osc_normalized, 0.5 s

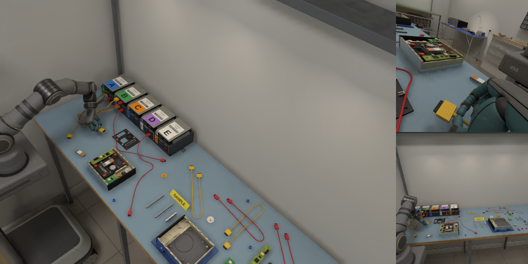R 471 -18 26, 18 -45 -88, -89 -45 4, 0, tips 16 30 91, 16 42 92, 5 37 54. Base. Camera -26 -1078 1203, 54 45 -72, 71 -70 10

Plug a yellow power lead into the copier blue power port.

[0.228, -0.153, 0.031, 0.031, -0.031, 0.869, 0.99, 0.000, 0.000, 0.000, 0.000, 0.000, 0.000, 0.000, 0.000, 0.000, 0.000, 0.000, 0.000]
